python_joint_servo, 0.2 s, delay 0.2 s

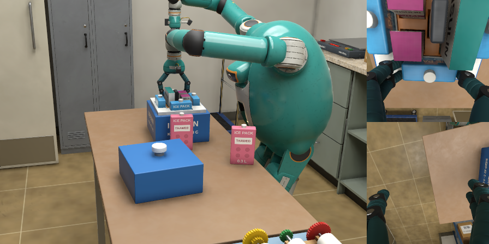R joints 87 102 -58 111 110 -99 -56, 371 -400 1096, 0 0 -100, 0 100 0, 126, tips 0 -75 146, 12 74 147, -12 74 147. L joints 107 23 -81 88 -83 83 93, 405 -86 959, 0 0 -100, 99 10 0, 82, tips 0 53 145, 12 -47 147, -12 -46 147. Torso joints 472. Base. Camera 597 1744 1504, -12 -93 -34, -99 12 1
right.servo_j([1.522, 1.784, -1.017, 1.945, 1.928, -1.721, -0.984])
right.gripper.move(0.126)
right.move_thumb(0.000, -0.075, 0.146)
right.move_index(0.012, 0.074, 0.147)
right.move_middle(-0.012, 0.074, 0.147)
left.servo_j([1.873, 0.395, -1.407, 1.536, -1.446, 1.457, 1.619])
left.gripper.move(0.082)
left.move_thumb(0.000, 0.053, 0.145)
left.move_index(0.012, -0.047, 0.147)
left.move_middle(-0.012, -0.046, 0.147)
torso.move(0.472)
base.move(0.000, 0.000, 0.000)

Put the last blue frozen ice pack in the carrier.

right.servo_j([1.523, 1.783, -1.017, 1.945, 1.928, -1.723, -0.982])
left.servo_j([1.930, 0.472, -1.350, 1.567, -1.377, 1.526, 1.601])
left.gripper.move(0.099)
left.move_thumb(0.000, 0.059, 0.145)
left.move_index(0.012, -0.057, 0.147)
left.move_middle(-0.012, -0.057, 0.147)
